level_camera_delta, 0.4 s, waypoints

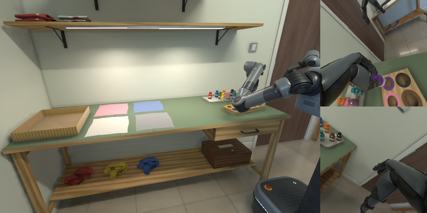R 1097 284 1331, 0 100 0, -17 0 98, 96, tips 17 -13 122, 29 106 123, 6 107 125, -18 107 121. L 759 346 1265, 0 100 0, -76 0 -65, 14, tips 17 -32 123, 25 -61 124, 6 -63 125, -14 -43 56. Base. Camera 489, -1 36 93, 100 2 0

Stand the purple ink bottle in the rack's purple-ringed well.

R500500500 L506531497501502499487t501483495i499507498m500509496r500500500 B500500500
